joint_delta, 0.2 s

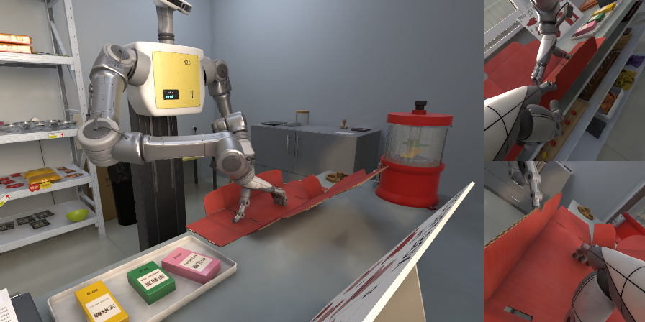R joints 42 33 -53 91 72 -59 -34, 617 -69 794, 2 0 -100, 13 99 0, 104, tips 6 -40 114, 25 142 112, 6 143 112, -12 143 108. L joints 1 18 -46 133 -3 -87 26, 414 75 836, 1 0 -100, -90 43 -1, 0, tips 29 -91 94, 36 -154 105, 5 -44 70, -11 -41 63. Torso joints 765. Base. Camera 1114 -642 1165, -68 69 -25, 71 70 0

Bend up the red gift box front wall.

R498494498480515502478500t500502502i500500501m501494504 L439565527534523569481500t499501500i495502503m500501500 B500500500
